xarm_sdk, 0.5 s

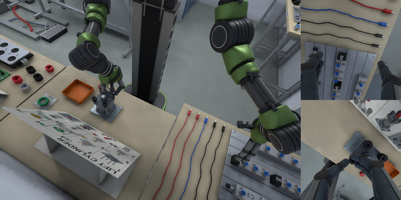R 446 16 139, 0 -1 -100, 63 -78 1, 8, tips 0 -13 146, 12 9 147, -12 16 148. L 444 593 139, 0 0 -100, -100 0 0, 126, tips 0 75 145, 12 -74 147, -12 -74 147. Base. Camera 807 267 726, -56 -12 -82, -35 93 10
right.set_servo_cartesian([445.9, 15.5, 138.7, 179.6, 0.1, 38.9])
right.set_gripper_position(56)
right.move_thumb(0.0, -12.7, 145.6)
right.move_index(11.5, 9.5, 147.3)
right.move_middle(-11.5, 15.9, 148.4)
left.set_servo_cartesian([443.5, 593.4, 138.7, 179.8, -0.1, -90.0])
left.set_gripper_position(850)
left.move_thumb(0.0, 75.2, 145.4)
left.move_index(11.5, -74.1, 146.5)
left.move_middle(-11.5, -74.1, 146.5)
base.move(0.0, 0.0, 0.0)

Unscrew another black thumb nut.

right.set_servo_cartesian([446.4, 16.3, 143.3, 179.6, -0.1, -33.2])
right.set_gripper_position(49)
right.move_thumb(0.0, -12.9, 145.9)
right.move_index(11.5, 12.1, 147.5)
right.move_middle(-11.5, 10.7, 146.9)
left.set_servo_cartesian([441.5, 593.7, 139.6, 179.9, -0.1, -90.0])
base.move(0.3, 0.2, 0.0)
